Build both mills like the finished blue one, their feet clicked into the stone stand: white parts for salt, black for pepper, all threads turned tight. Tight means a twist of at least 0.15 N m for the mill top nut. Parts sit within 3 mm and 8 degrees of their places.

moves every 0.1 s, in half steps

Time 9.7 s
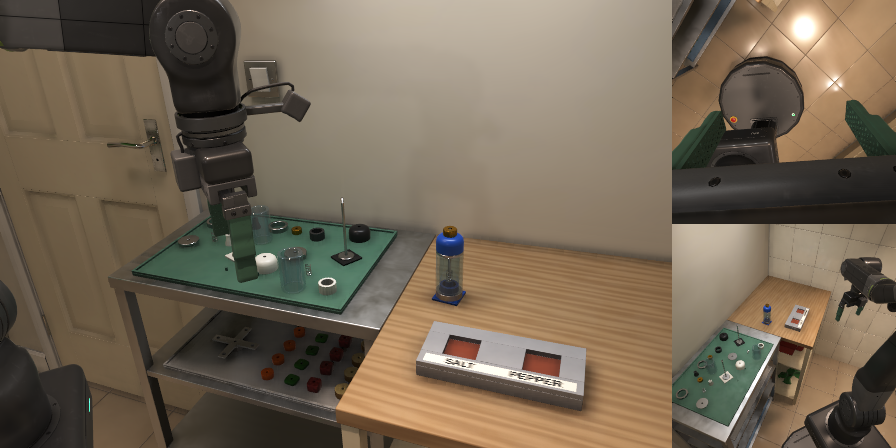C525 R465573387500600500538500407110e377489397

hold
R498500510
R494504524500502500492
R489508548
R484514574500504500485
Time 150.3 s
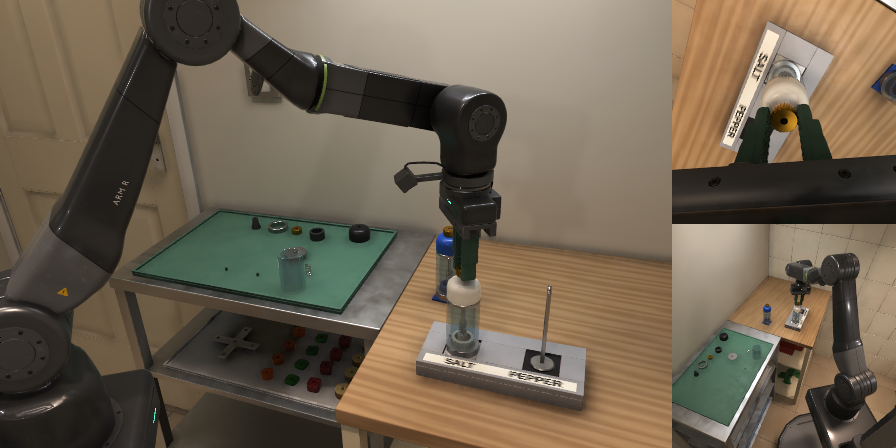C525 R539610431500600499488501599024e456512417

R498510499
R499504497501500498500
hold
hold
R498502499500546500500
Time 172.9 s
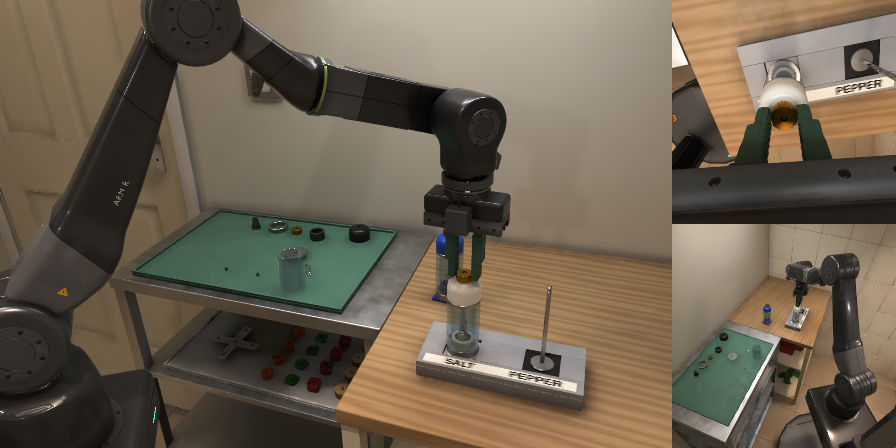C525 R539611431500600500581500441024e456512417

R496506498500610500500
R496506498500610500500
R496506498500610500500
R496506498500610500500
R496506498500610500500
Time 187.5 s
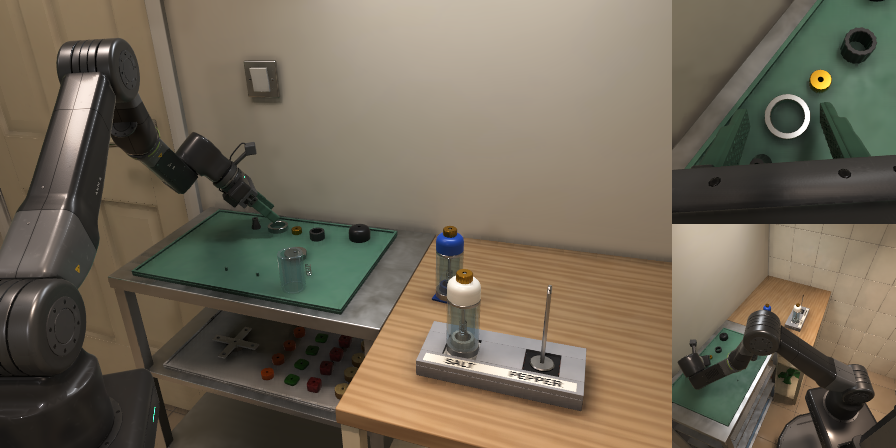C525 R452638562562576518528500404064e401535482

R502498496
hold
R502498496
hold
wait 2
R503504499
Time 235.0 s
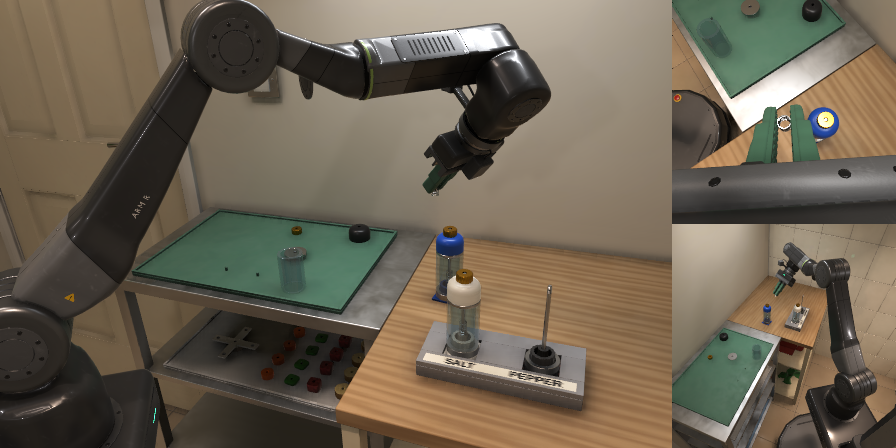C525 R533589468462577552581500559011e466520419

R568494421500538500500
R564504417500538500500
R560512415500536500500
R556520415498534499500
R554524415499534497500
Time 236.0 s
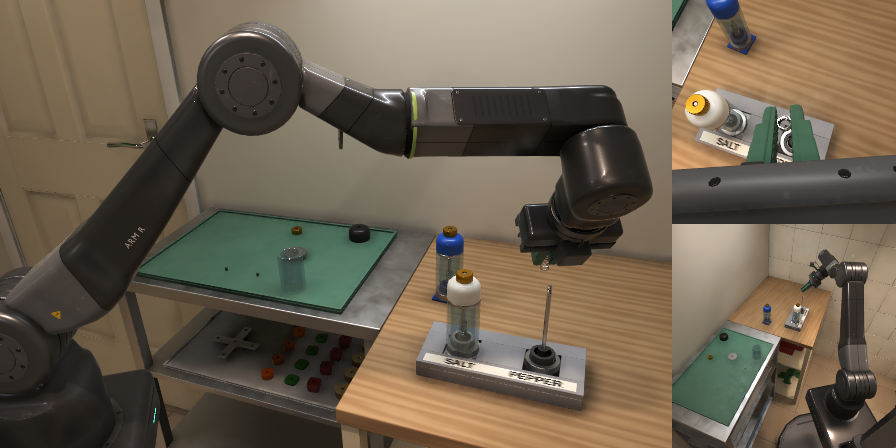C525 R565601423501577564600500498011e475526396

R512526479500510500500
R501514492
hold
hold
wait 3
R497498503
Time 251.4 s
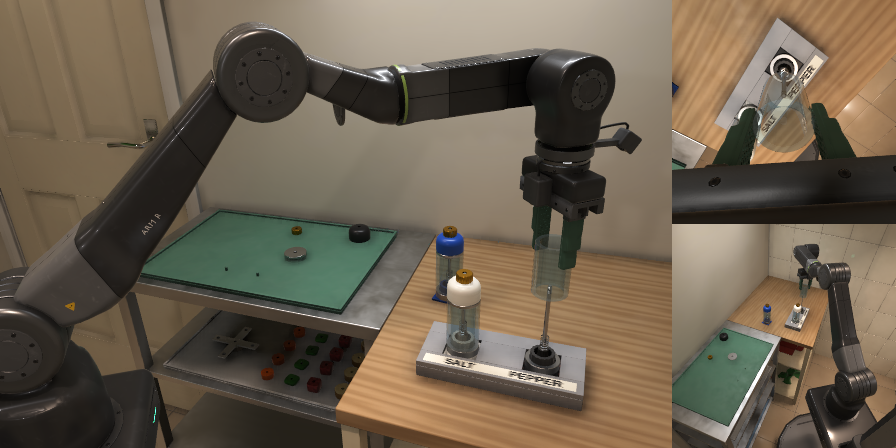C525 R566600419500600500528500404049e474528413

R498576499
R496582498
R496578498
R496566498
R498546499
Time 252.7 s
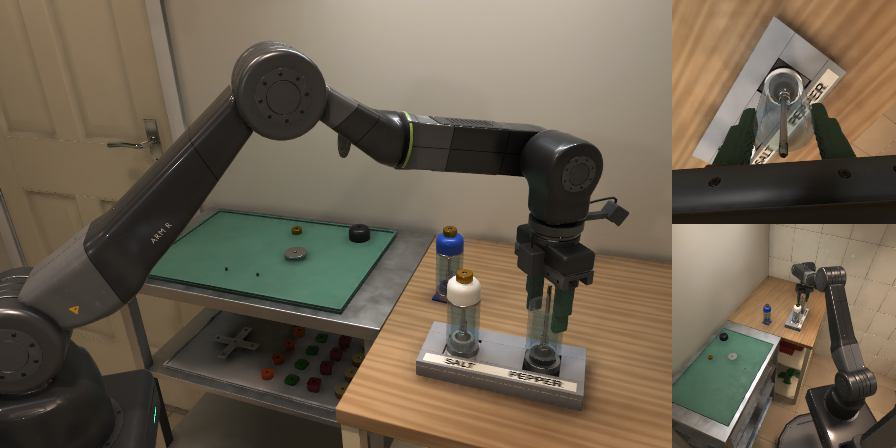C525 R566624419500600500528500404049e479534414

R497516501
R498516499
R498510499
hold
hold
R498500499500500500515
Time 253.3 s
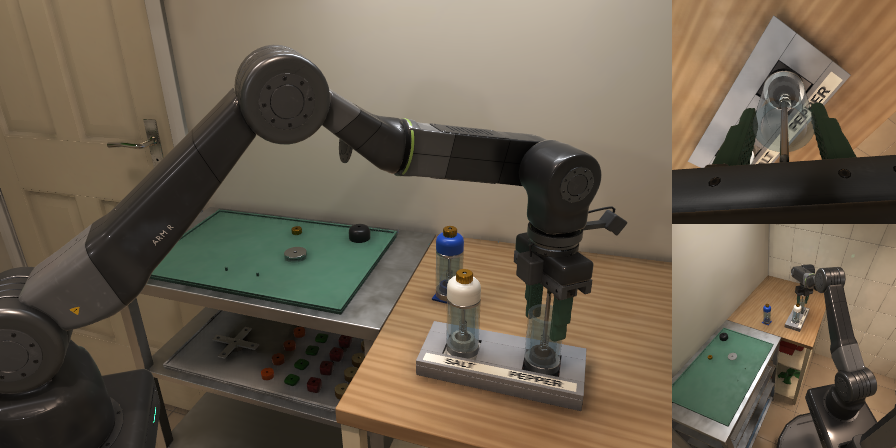C525 R566627419500600500528500404049e480535415

hold
hold
hold
hold
hold
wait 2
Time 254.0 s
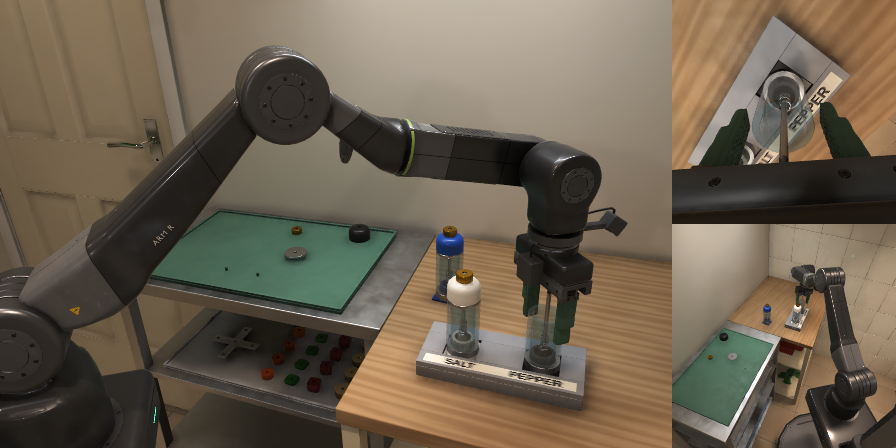C525 R566627419500600500528500404064e480535414

R497486501
R497468501
R497440501
R494420504
R478412519
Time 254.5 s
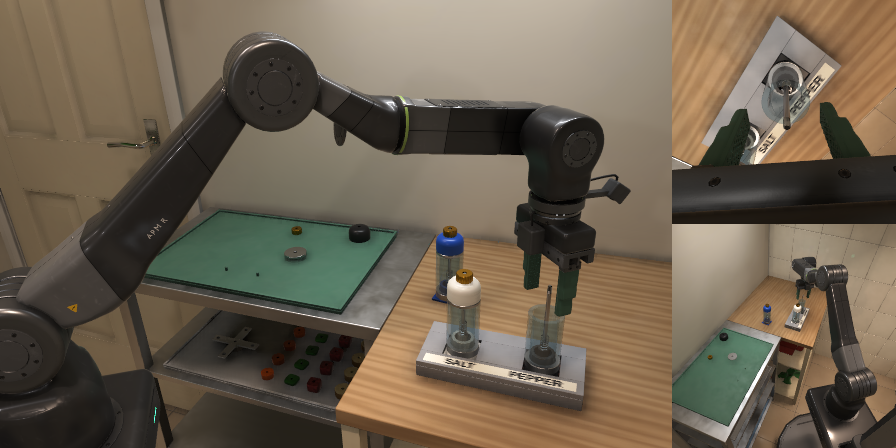C525 R565613420500600500528500404064e477531414

R461418537
R447438555
R437458566
R430472572
R428476573
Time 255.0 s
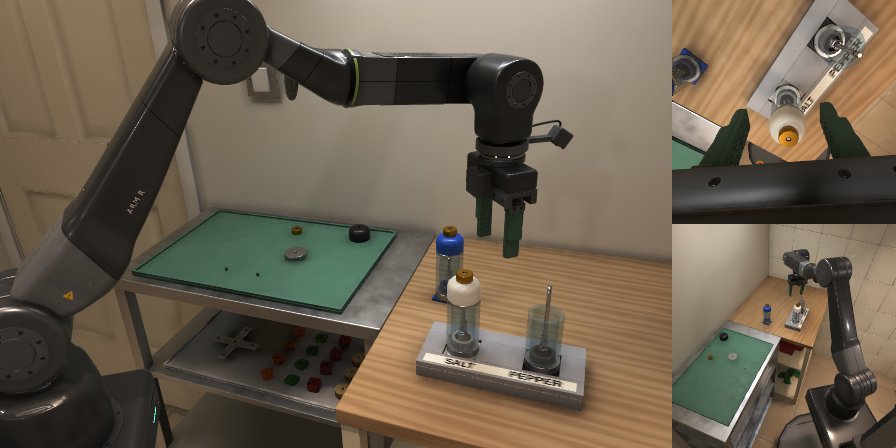C525 R549600437500600500528500404064e463518419

R428482573
R430486574
R429490575
R427494575
R428500573
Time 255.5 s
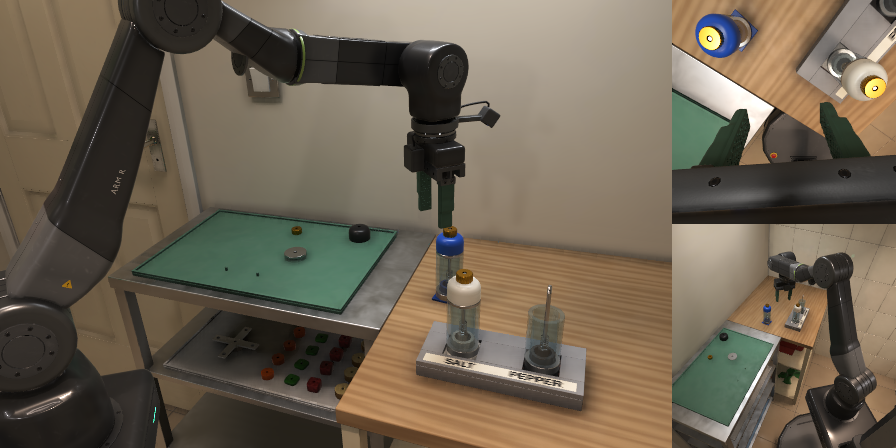C525 R530598457500600500528500404064e449510426

R428504573
R428510573
R430514574
R430518572
R431524570
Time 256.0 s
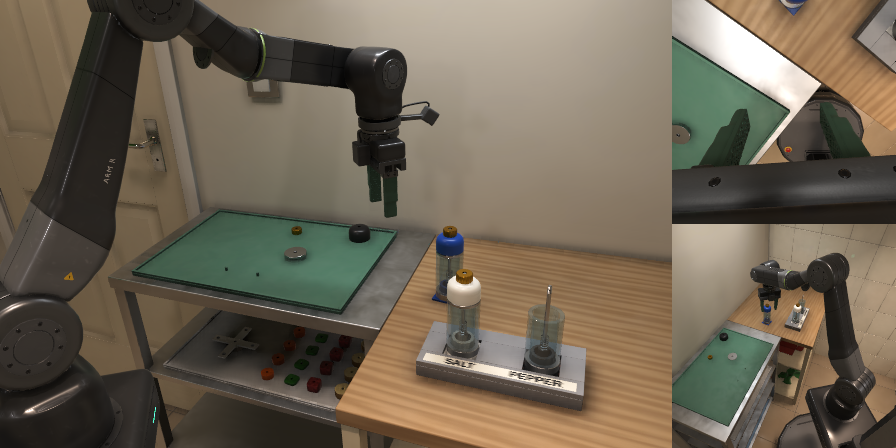C525 R511602478500600500528500404064e439507433

R431530570
R432534568
R433538566
R436542565
R436546564
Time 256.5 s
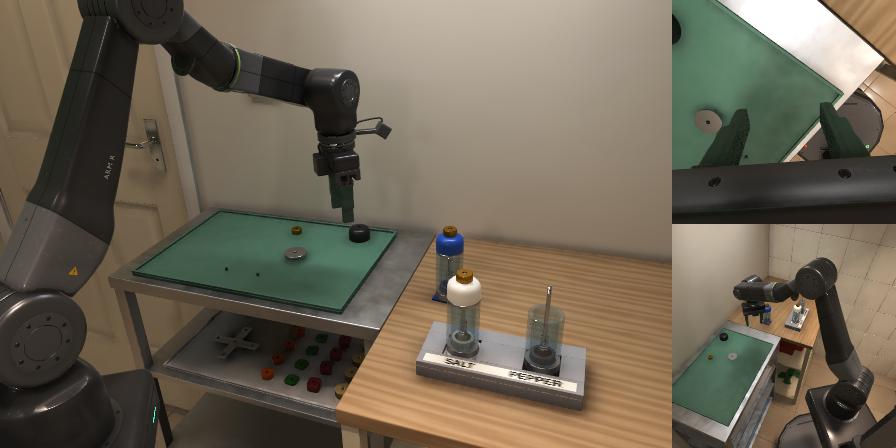C525 R493613497500600500528500404064e432509443

R437550562
R440552561
R440554561
R441558559
R441558557
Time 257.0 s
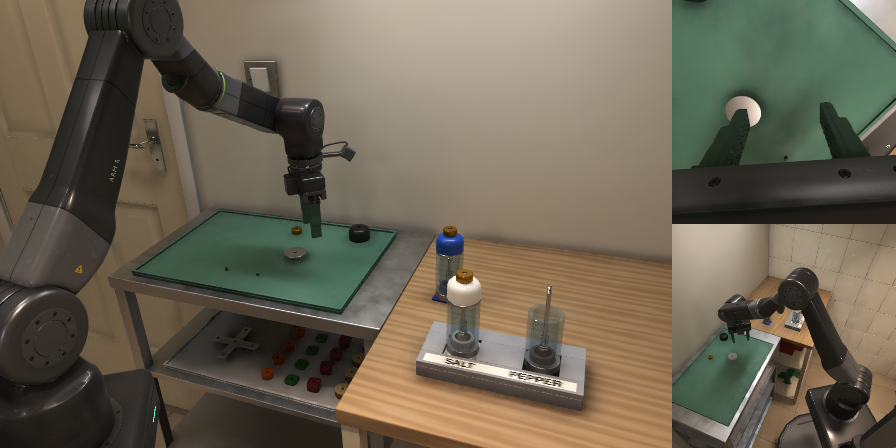C525 R476629515500600499528500404064e428515456

R447556555
R451550550
R465536535
R478520521
R490508508
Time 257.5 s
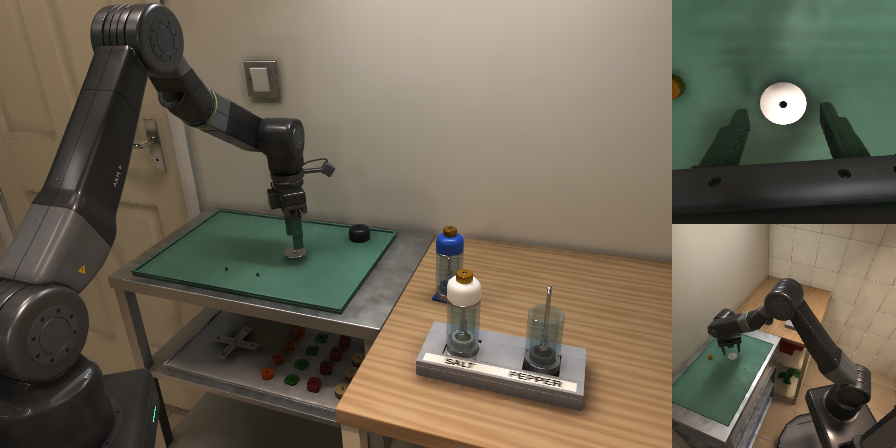C525 R467639525500600500528500404064e424523466

R496502500
hold
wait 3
R501498498
R502498496
hold
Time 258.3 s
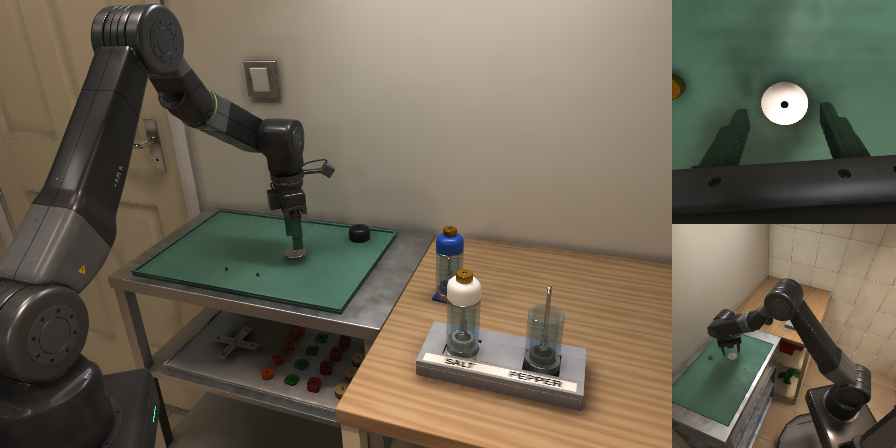C525 R467639525500600500528500404064e424523466

hold
hold
R499504497
R499512497
R498522499
R496528498
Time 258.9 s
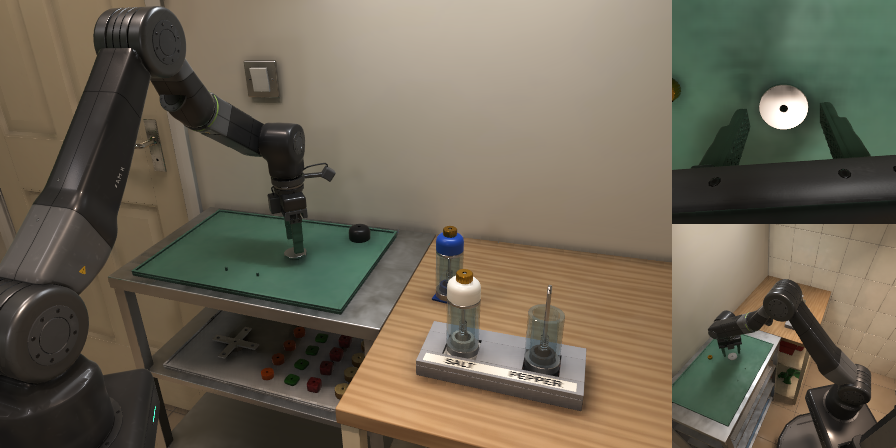C525 R467642525500600500528500404064e425524468

R497524497
R499516497
R499508497
hold
hold
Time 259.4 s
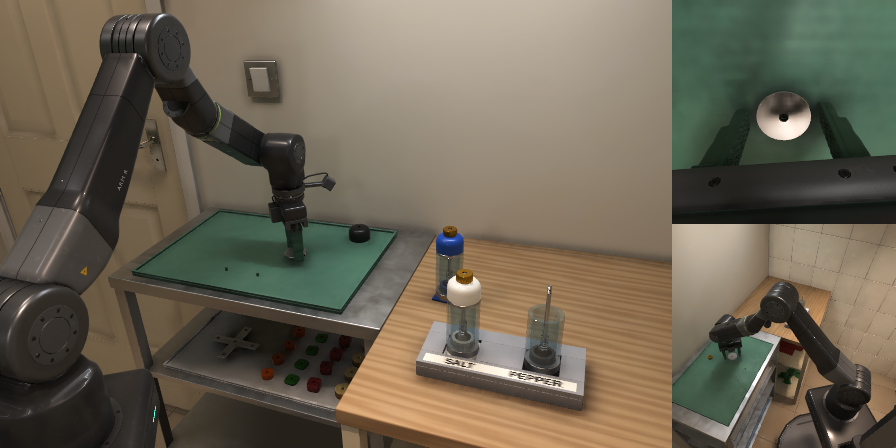C525 R466647525500600500528500404064e425526469

R499496497500500500460
R499498497500500500460
R498498499500500500460
hold
R499498497500500500460
R499498497500500500490
R499498497500500500490
R499498497500500500490
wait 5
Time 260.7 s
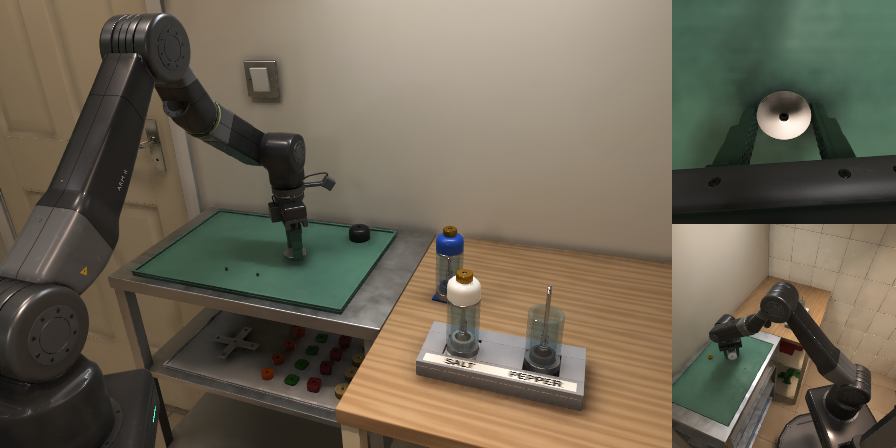C525 R466647525500600500528500404048e425526469

R502486495
R510470487
R527452470
R541442453
R554438439
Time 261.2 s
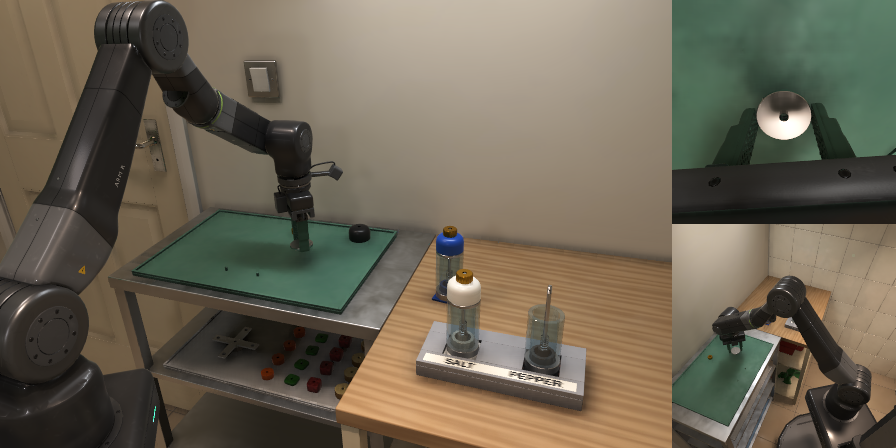C525 R472638519500600500528500404048e427521463

R561442433
R562446431
R564448430
R565448428
R565450428
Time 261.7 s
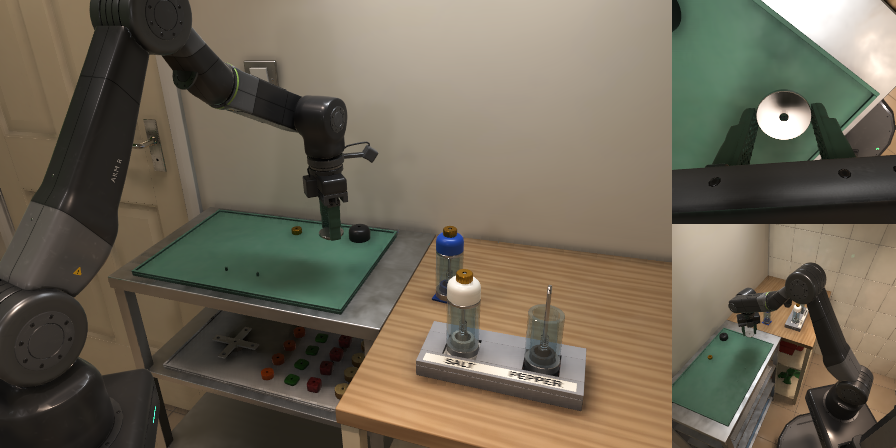C525 R490623500499600500528500404048e433512449

R563452428
R566454427
R566458427
R567462425
R569464424
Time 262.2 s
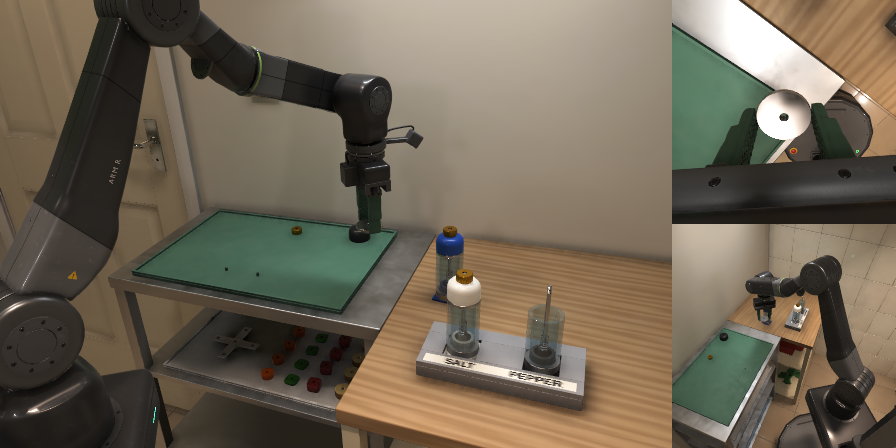C525 R508611480500600500528500404048e439509437

R569468424
R568470423
R568474421
R570478422
R572480423
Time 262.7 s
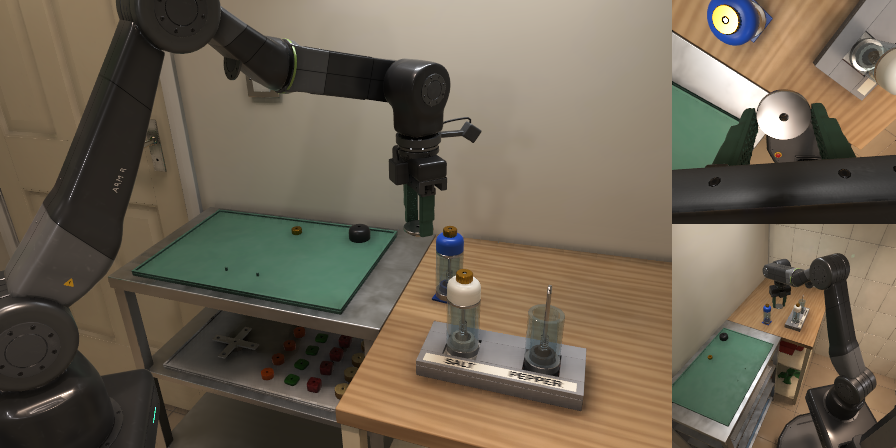C525 R528604459499600500528500404048e449510428

R571484420
R571488420
R571490420
R571494420
R573496421
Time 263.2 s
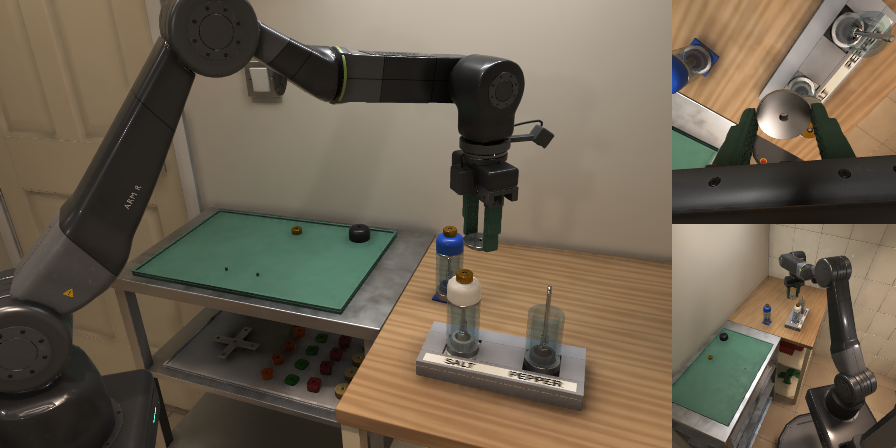C525 R549602438499600500528500404048e461517421

R572500423
R566508427
R558512434
R540516454
R520518474
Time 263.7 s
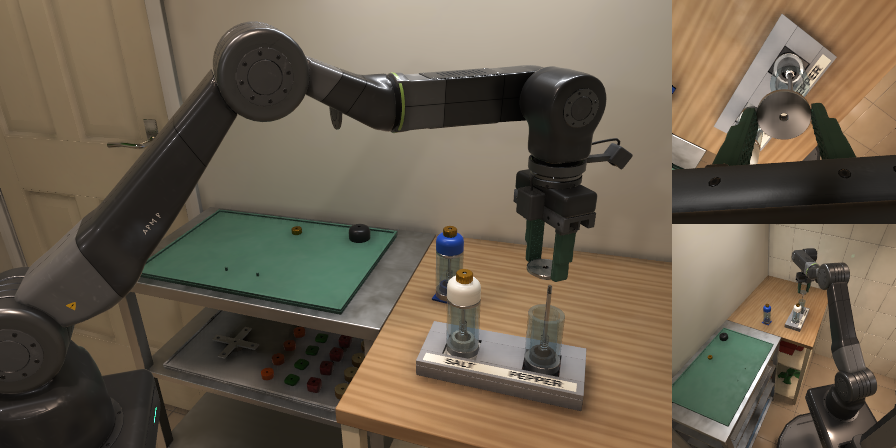C525 R566604420499600500528500404048e475528414

R506512492
hold
hold
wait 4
R496498500
hold
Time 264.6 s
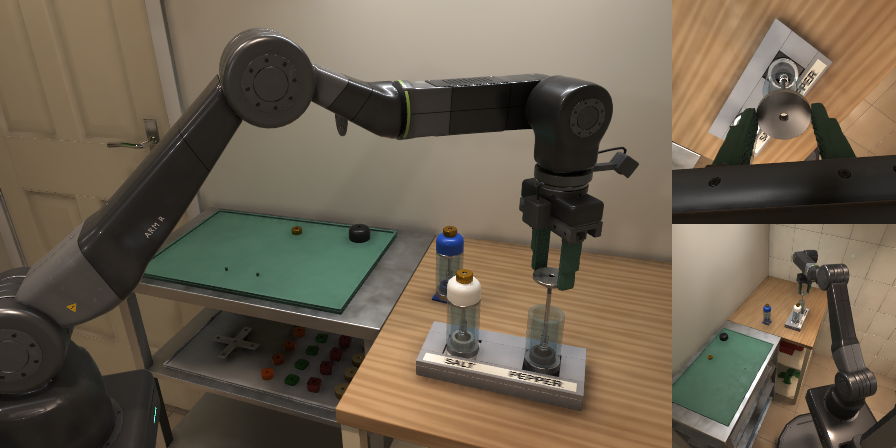C525 R567606419500600500528500404048e476529414

hold
hold
R498506499
R498514499
R498512499
hold
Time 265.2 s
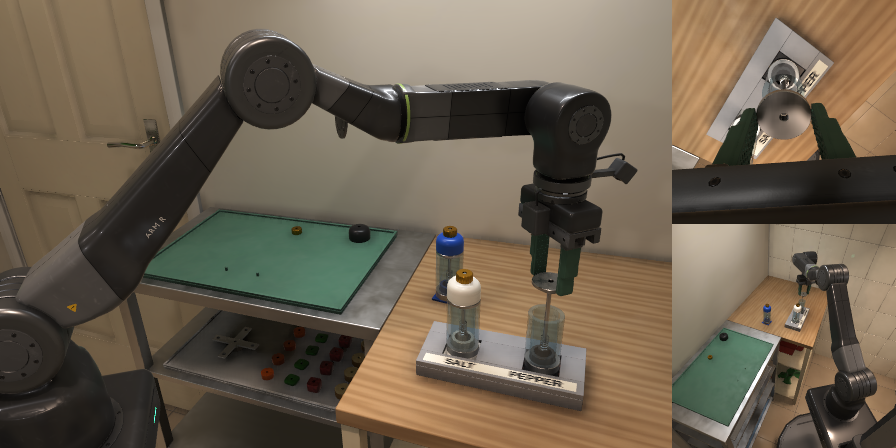C525 R567609419500600500528500404048e476530414

hold
hold
R497504501
R498512499
R498524499
R498534499
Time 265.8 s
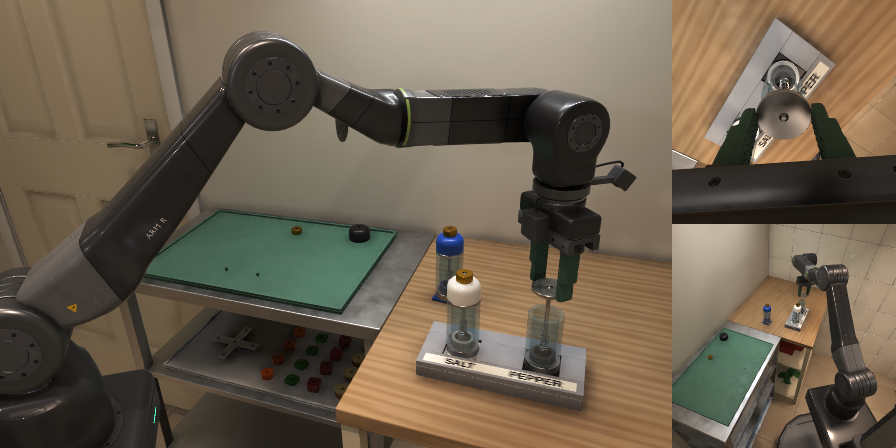C525 R567612419500600500528500404048e477531414

R498540499
R498538499
R498526499
R497514501
R497510501
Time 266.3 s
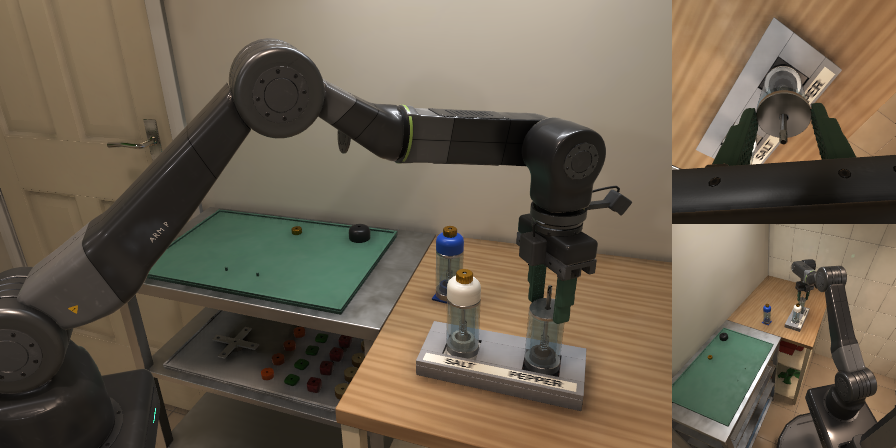C525 R566620419500600500528500404048e478533414

hold
hold
R498498499
R498490499
R498488499
hold
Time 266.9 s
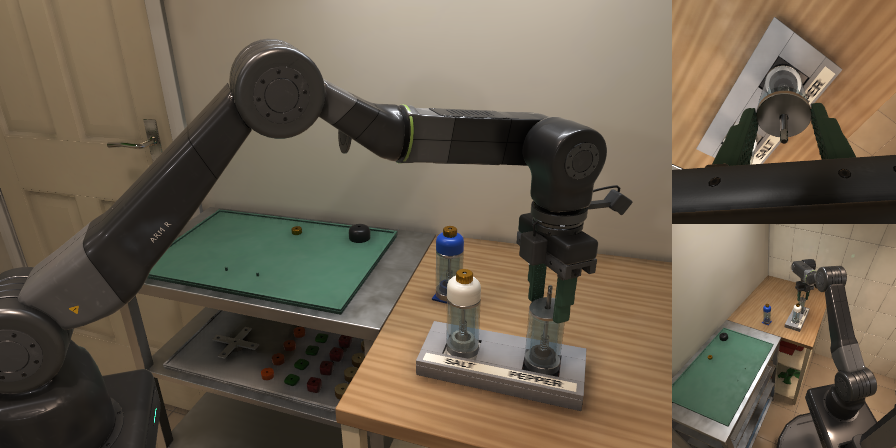C525 R567619419499600500528500404048e478533414

hold
hold
R496496500
R496498500
R496504500
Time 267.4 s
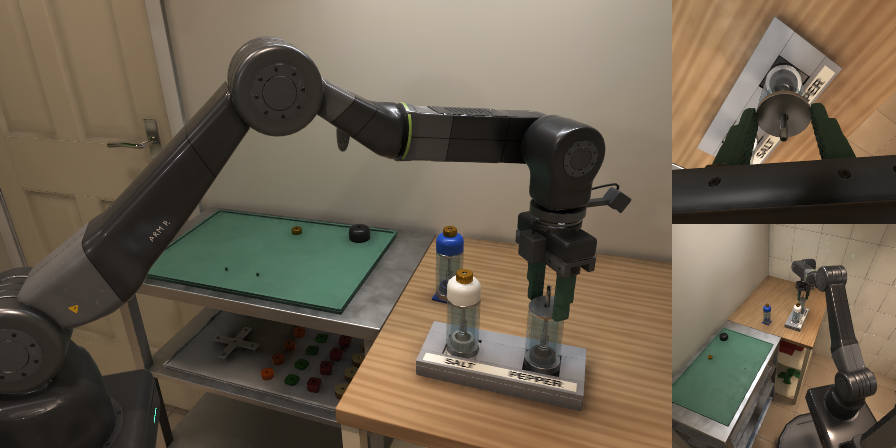C525 R566619419500600500528500404048e478532414

R496512498
hold
hold
hold
R496502500500500500516
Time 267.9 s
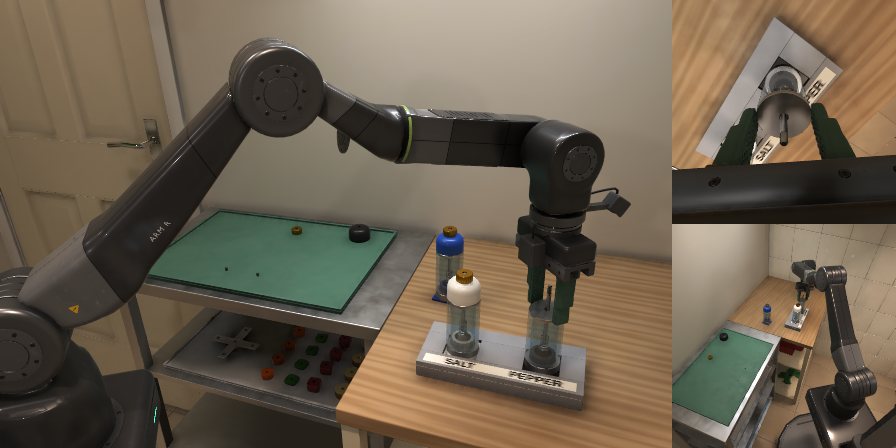C525 R566620419500600500528500404048e478532414

hold
hold
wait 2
R498498499
hold
hold
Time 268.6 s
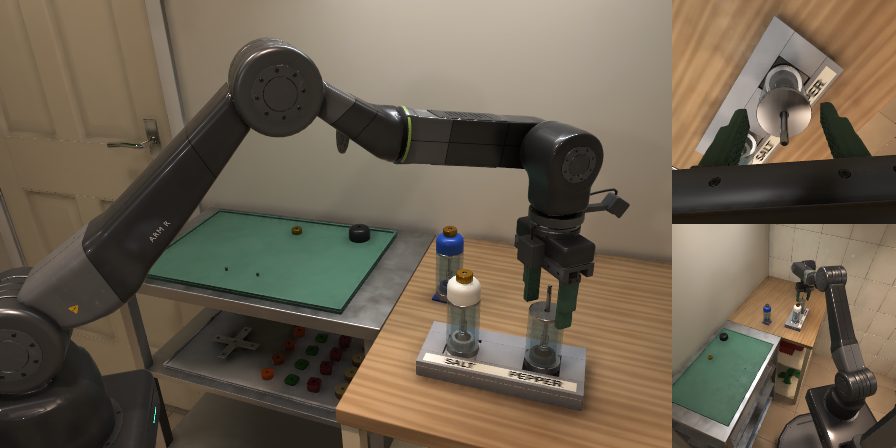C525 R566621419500600500528500404064e478532414

R496486500
R492470503
R479450513500498500500
R462436527500494500500
R438442540500490500500
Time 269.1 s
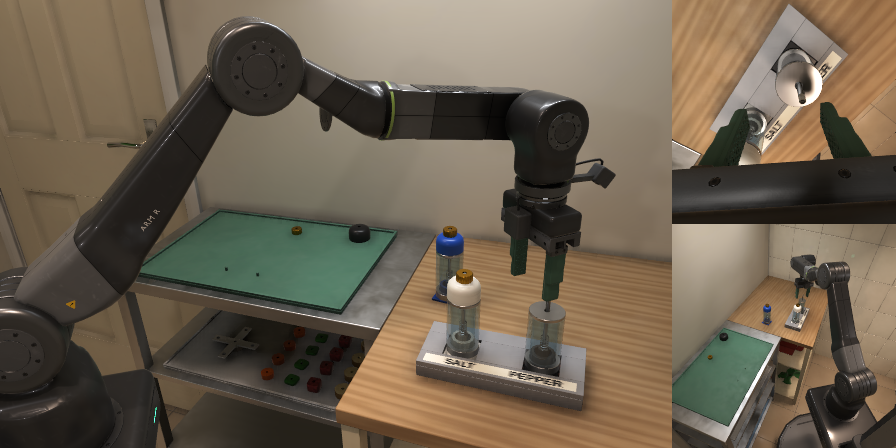C525 R560609423500600500531500405064e473526415

R423458549500488500500
R418474555500488500500
R417484557500488500500
R415492558500488500500
R414496560502486501500
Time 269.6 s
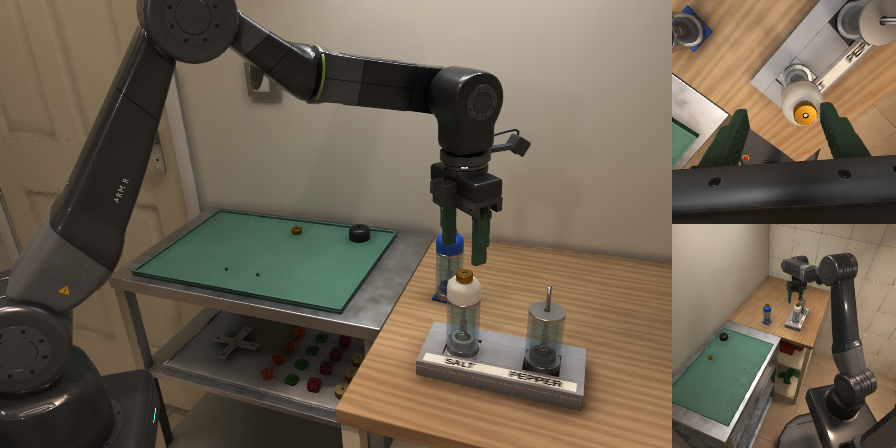C525 R537604439501600500542499409064e455512419

R417500563501486503500
R422502566499486502500
R426506572500486500500
R431508576500486500500
R436512579500486500500
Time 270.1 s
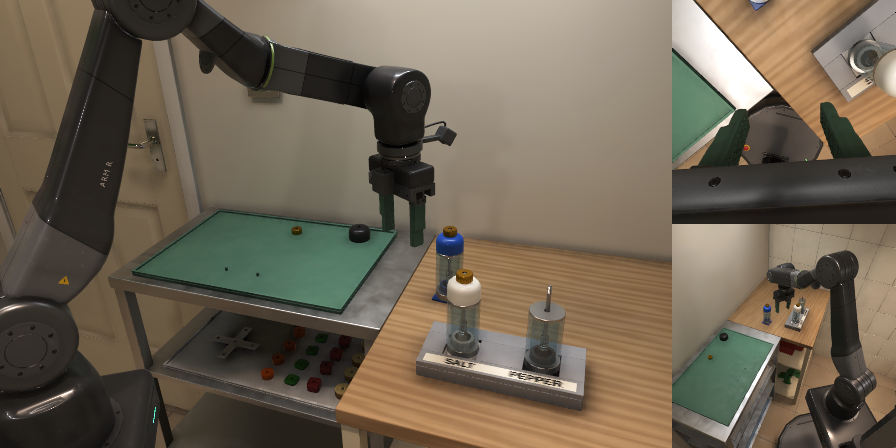C525 R517606459500600499554499416064e442505426

R443516582502486501500
R451520585502486501500
R456522588502486501500
R462524590500484500500
R470528592500486500500
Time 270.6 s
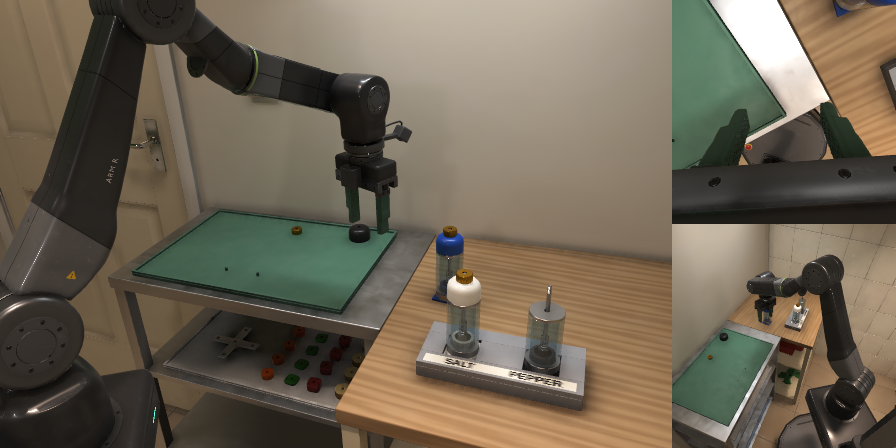C525 R505613483500600499565499424064e438508437

R476532592502486501500
R482534593502486501500
R489534594502488501500
R493536593500488500500
R498536593501488498500
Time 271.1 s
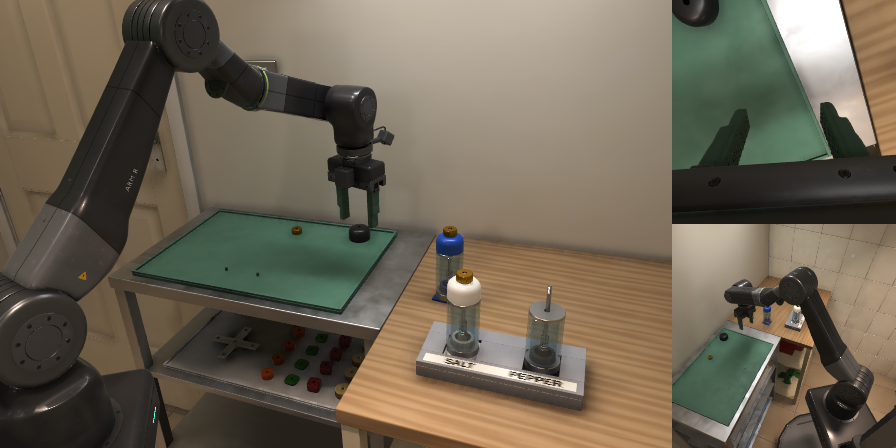C525 R502623510500600499574499433064e440520454

R500538592503488499500
R501538590502488501500
R501538590502488501500
R500536588503488499500
R500532579501490498500
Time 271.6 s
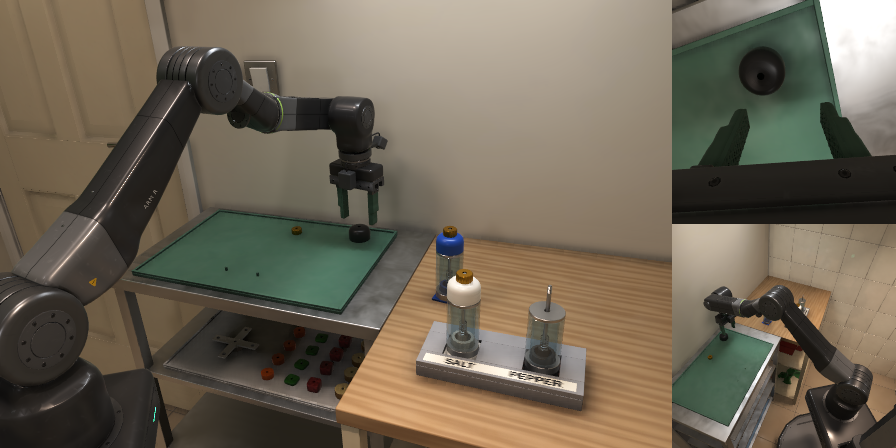C525 R503634535500600499581500442064e443539471

R501522555500492500500
R500512533
R501504513503498499500
hold
hold
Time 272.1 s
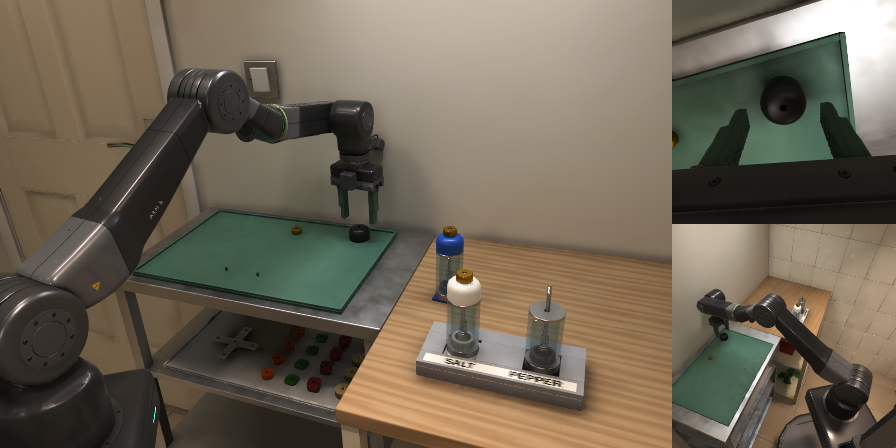C525 R503637542500600500583500444064e444549477

hold
hold
R499496497
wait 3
R499508497
R497518497
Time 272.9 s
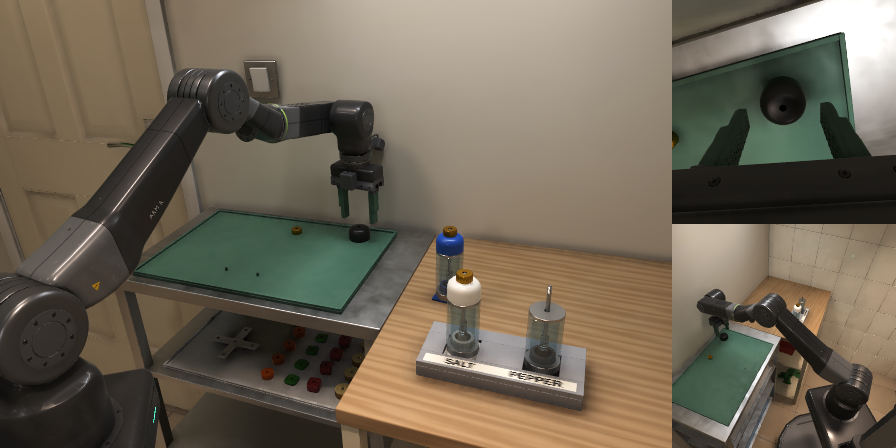C525 R503637542500600500583500444064e444549477

R497534497
R497544497
R497540497
R496524498
R496510498
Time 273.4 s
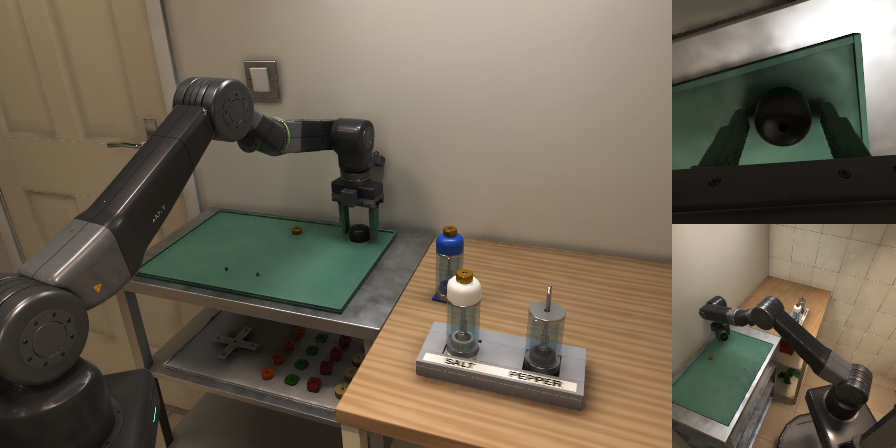C525 R503647542500600500583500444064e445553478

hold
R499498497
R499498497500500500460
R499498497500500500460
R499498497500500500460
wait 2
